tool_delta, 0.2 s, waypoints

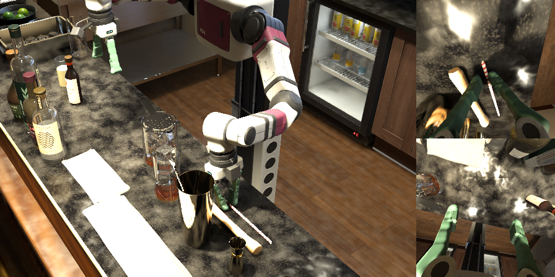R -283 666 1262, 0 100 0, -59 0 81, 100. L 51 888 932, 10 98 -15, 80 1 60, 13. Camera 904, 0 59 80, 100 0 0

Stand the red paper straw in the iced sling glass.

R499498500 L501504510500501500503
